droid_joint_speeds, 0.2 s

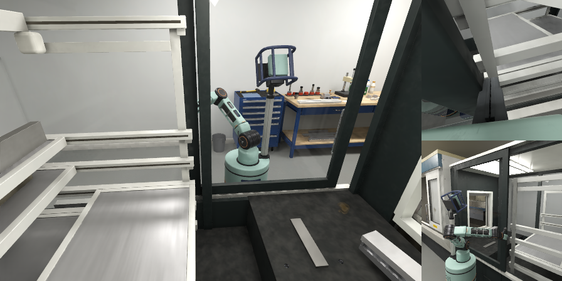R joints -32 -51 -81 115 5 31 -65, 294 -451 415, 90 -8 -42, -9 -100 0, 0. Torso joints 118. Camera 1384 -370 939, -90 6 -43, 7 100 -1

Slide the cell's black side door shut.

[0.28, 0.04, 0.37, 0.32, 0.06, 0.01, 0.08, 1.00, 0.000]
